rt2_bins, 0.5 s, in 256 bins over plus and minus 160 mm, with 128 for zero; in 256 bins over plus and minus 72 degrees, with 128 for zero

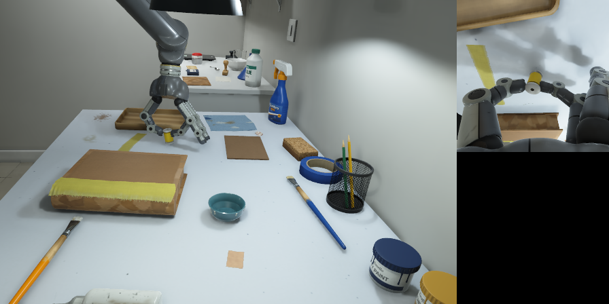R 590 -159 789, -18 -10 -98, 50 -86 0, 20, tips 0 -25 158, 30 113 167, 0 18 159, -30 112 167. Camera -21 -828 1157, 74 53 -42, 61 -79 6

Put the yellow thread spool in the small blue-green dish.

0 127 125 143 128 128 128 248 128 129 128 128 124 130 128 127 128 128 124 130
